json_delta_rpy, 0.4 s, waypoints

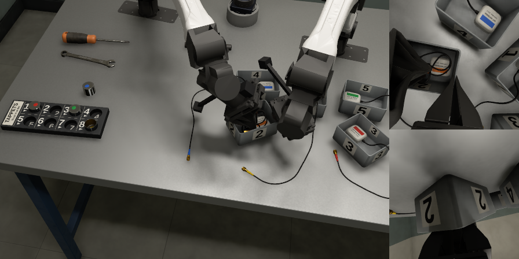R 448 140 32, -12 76 -64, -99 -9 8, 15. L 415 188 49, -20 -17 -97, -64 76 0, 2. Camera 1133 224 851, -59 -20 -78, -32 95 -1

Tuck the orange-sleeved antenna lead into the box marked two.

{"right": {"position": {"x": 1.3, "y": -18.2, "z": 6.7}, "rotation": {"roll": 0.0, "pitch": 0.1, "yaw": 0.0}}, "left": {"position": {"x": 0.8, "y": 1.0, "z": 0.0}, "rotation": {"roll": -0.1, "pitch": -0.2, "yaw": 0.3}, "grip": 0.00}}
